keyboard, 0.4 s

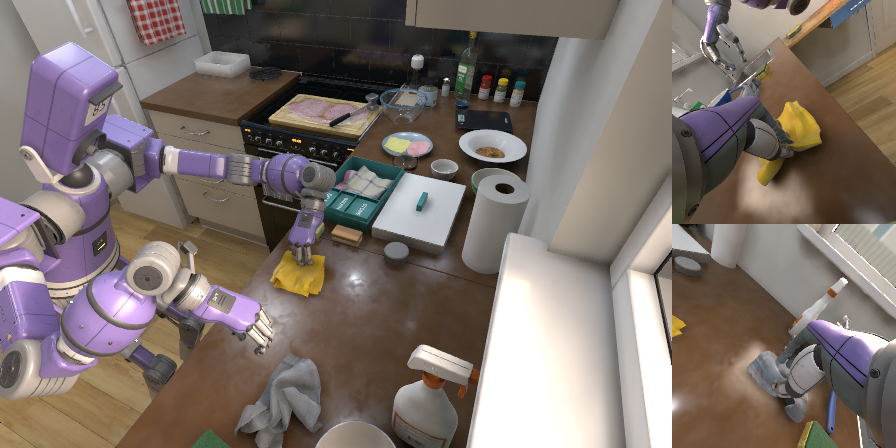R -186 621 396, 9 100 -2, 98 -9 -20, 29, tips 15 25 125, 21 69 125, 4 69 125, -13 69 122. L -123 733 693, -2 99 -13, 32 14 94, 0, tips 16 -39 126, 22 -52 126, 7 -50 126, -13 -47 122. Base. Camera 754, -3 66 75, 100 5 0

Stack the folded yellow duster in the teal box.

L> a2 r12 s3 i1
